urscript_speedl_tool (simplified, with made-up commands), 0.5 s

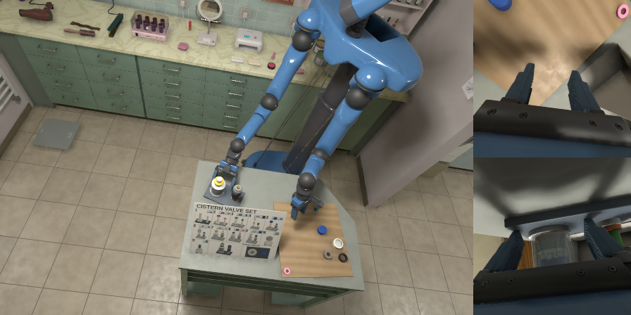R 126 1403 751, -28 69 -67, 92 0 -38, 94. L 492 1297 559, 10 95 -30, -79 -11 -60, 54. Base. Camera 2287, 12 83 55, 99 -15 0

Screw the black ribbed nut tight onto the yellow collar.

right: speedl(in_tool([0.000, 0.000, 0.000, 0.00, 0.00, 0.00]), a=5)
right: rq_move(0)
left: speedl(in_tool([0.187, -0.092, 0.095, 0.10, -0.23, -0.25]), a=5)
left: rq_move(109)
set_base([0.000, 0.000, 0.000])
